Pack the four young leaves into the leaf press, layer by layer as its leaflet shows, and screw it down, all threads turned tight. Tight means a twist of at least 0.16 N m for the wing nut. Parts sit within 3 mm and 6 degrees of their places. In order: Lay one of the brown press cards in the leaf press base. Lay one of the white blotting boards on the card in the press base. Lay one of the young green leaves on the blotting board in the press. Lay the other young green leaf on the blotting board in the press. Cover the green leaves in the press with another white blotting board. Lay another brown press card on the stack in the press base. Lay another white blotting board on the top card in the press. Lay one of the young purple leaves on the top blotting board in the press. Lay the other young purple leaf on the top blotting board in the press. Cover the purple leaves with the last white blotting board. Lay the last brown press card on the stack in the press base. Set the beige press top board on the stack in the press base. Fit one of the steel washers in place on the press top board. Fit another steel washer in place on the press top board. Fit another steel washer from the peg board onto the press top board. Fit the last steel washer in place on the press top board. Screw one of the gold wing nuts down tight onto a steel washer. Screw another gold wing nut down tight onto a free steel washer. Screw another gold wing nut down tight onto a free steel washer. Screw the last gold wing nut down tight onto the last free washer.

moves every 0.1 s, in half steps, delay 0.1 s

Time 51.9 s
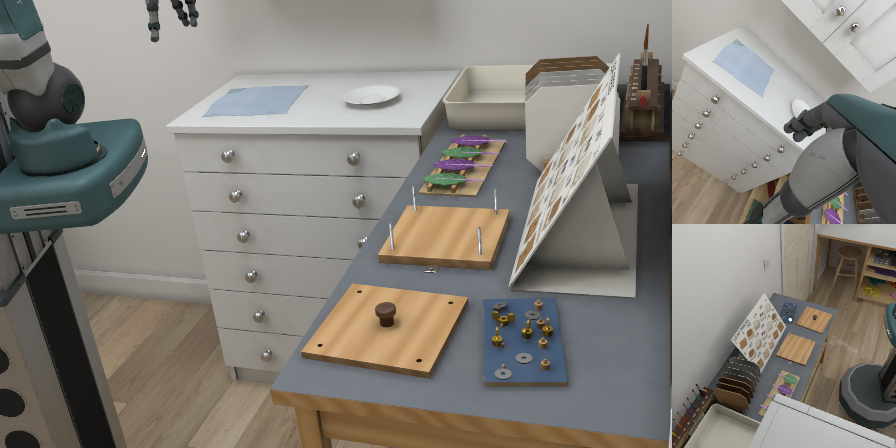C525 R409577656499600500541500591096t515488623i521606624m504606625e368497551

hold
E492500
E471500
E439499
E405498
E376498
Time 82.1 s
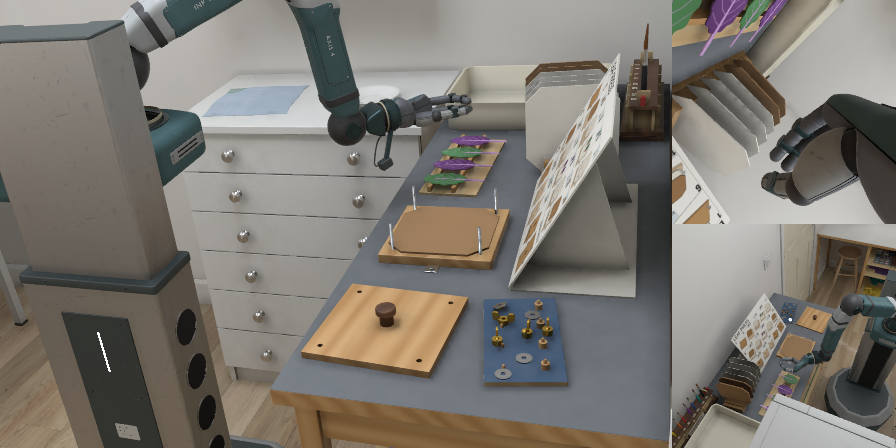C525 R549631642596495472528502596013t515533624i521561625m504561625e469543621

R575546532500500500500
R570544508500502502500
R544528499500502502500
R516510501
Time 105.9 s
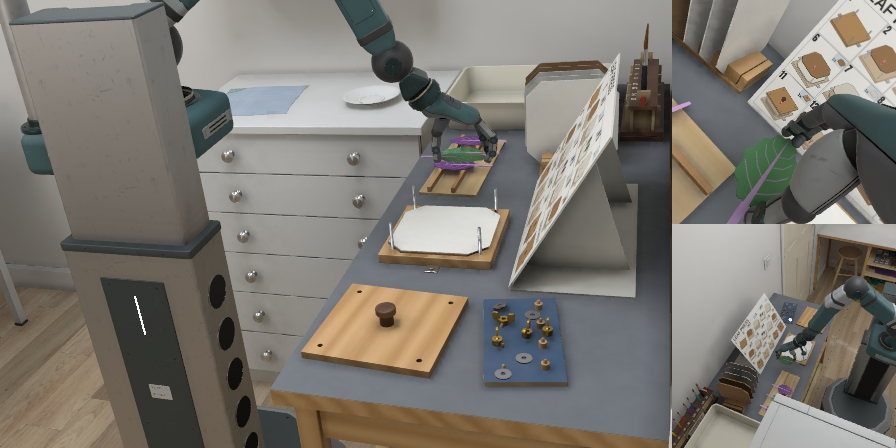C525 R541648619502599511599500484083t515500624i521600626m504596625e469519619

B433500499
B437500499
Rt500502500m500499500 B444500500
B451500500
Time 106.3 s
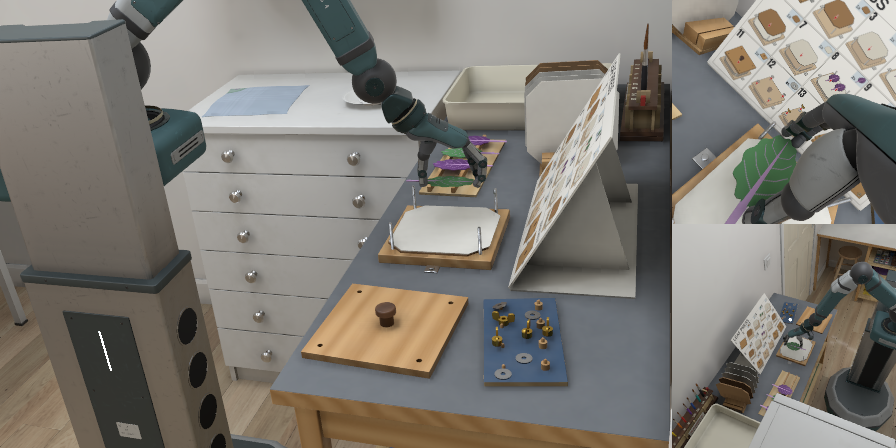C525 R532648593502599511599500484083t516500625i521600626m504595625e459519592

B461500500
B471500500
B483500500
hold
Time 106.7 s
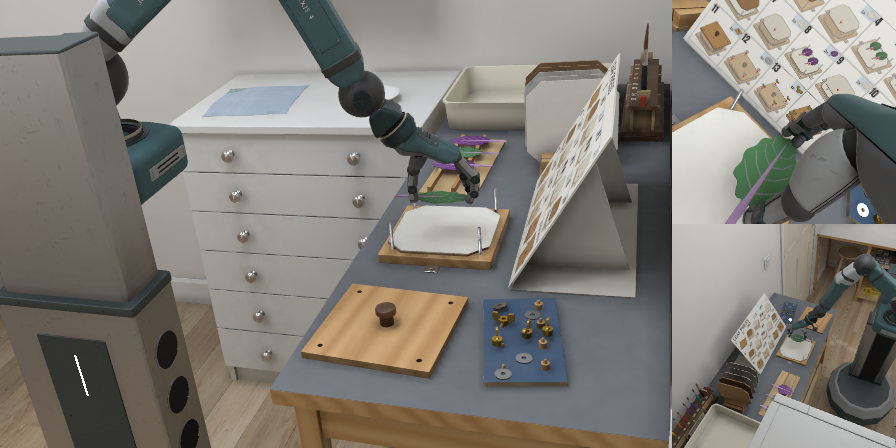C525 R527647580502599511599500484083t516500625i521600626m504596625e454519576

hold
hold
hold
hold
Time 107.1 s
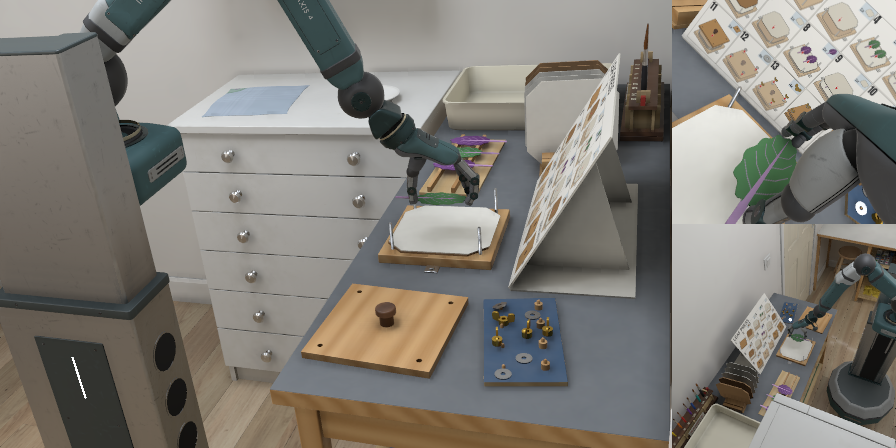C525 R527648579502599511599500484083t516500625i521600626m504596625e453519575

hold
R508530494500502500500
R514556484500504502500
R513564482502506502500
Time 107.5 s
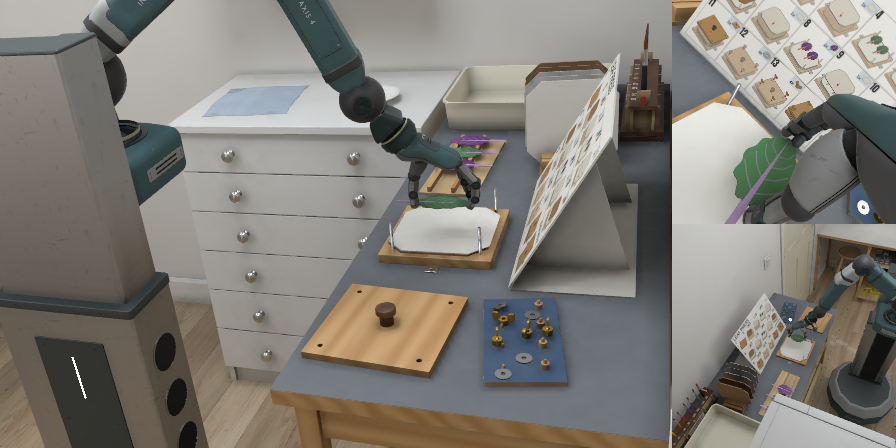C525 R528651578502599511599500483083t516500625i521600626m504596625e454521575

R510554488
R504540494
R502526498
R500514498500500500500
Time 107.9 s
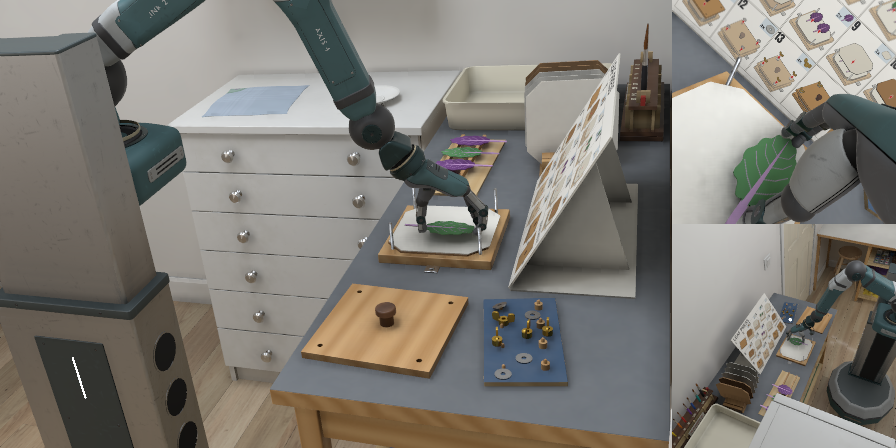C525 R530662576501599512598501481083t516500625i521600626m504596625e461530573

hold
Rt500501500m500499500
Rt500499500i500501500m500501500
Rt500496500i500502499m500504500
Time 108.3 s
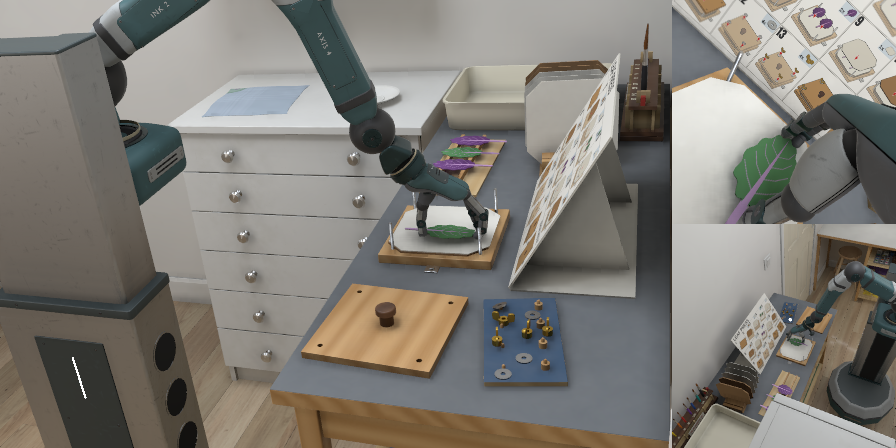C525 R530663575501599512598501480083t516500625i521600626m504596625e462531573

Rt500494500m500506500
Rt500489499i500504499m500510500
Ri500506498m500507500
Ri500506498
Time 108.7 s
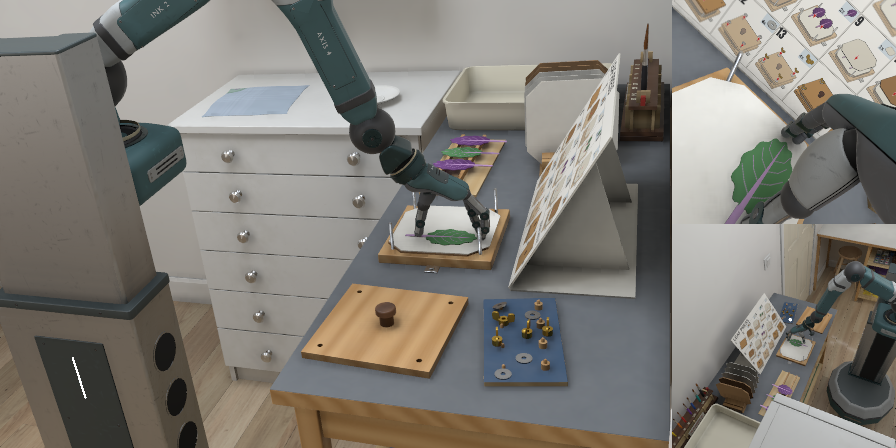C525 R530663575501599512598501480096t515491624i521600626m504604625e462531573

hold
Ri500504499
hold
hold
hold
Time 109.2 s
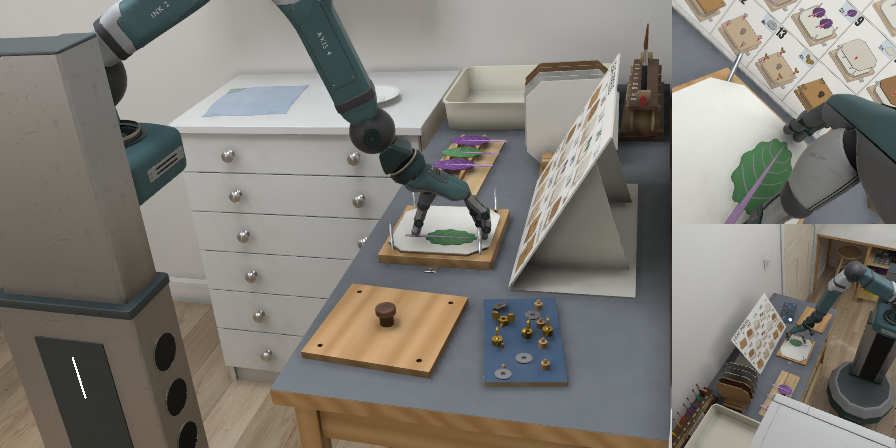C525 R530663575501599512598501480096t515488623i521605625m504606625e462531573

hold
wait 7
R500476500
R500448500
R500424500
